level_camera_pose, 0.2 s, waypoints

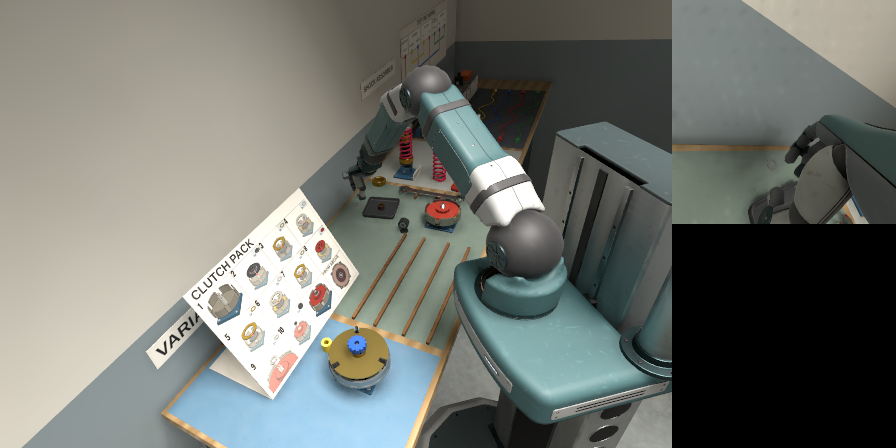R -25 721 1144, -7 100 0, -30 -2 95, 20, tips 17 22 106, 17 71 107, 6 44 75. Base. Camera 809, -8 59 81, 99 13 0
R494680536493600500470498595020t500500500i500500500m500500500 B500500500

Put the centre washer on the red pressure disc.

R492686548493600501472497596020m500500499
